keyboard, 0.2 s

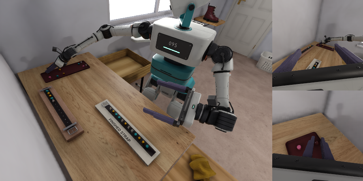R -623 661 878, -79 61 -7, -10 0 100, 23. L 101 389 391, -88 7 46, 42 -33 85, 128. Base. Camera 692, 5 68 73, 100 -8 0

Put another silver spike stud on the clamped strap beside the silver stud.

R> d1 f4
